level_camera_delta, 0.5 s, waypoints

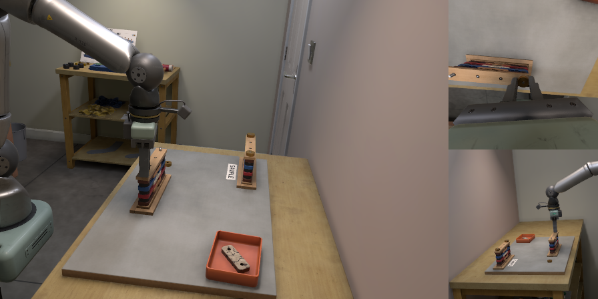R -152 377 770, 0 100 -1, 10 -1 -100, 24. Base. Camera 501, 3 38 93, 100 -8 0

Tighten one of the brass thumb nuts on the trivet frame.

R500500500500501500512 B500500500
